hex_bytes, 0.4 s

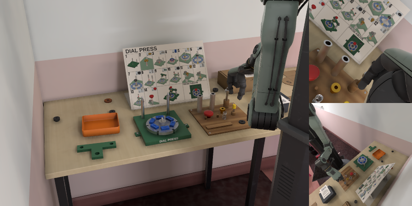R 356 688 1373, 0 100 0, -41 0 91, 23, tips 19 27 149, 19 86 150, 8 52 90, -13 48 79. Base. Camera 1588, -1 47 88, 100 1 0

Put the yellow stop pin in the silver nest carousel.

7F3807847800800800CD77FB8107FF8017F0800800800800800800800800800800
